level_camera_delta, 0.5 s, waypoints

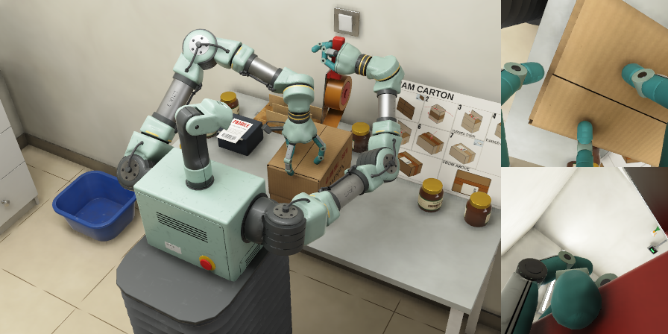R 116 977 1642, -84 -5 54, -54 22 -81, 28, tips 0 0 136, -24 -14 88, 31 -21 69. L 57 1172 1369, -1 100 -2, -47 1 89, 82, tips 0 49 146, 44 -26 146, -40 -23 146. Base. Camera 1380, -5 65 75, 100 7 0

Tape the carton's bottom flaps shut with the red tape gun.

R494446489505502496485t500499500i536533434m448523451 L499506501499499501506t500502500i500500500m496498501 B500500500
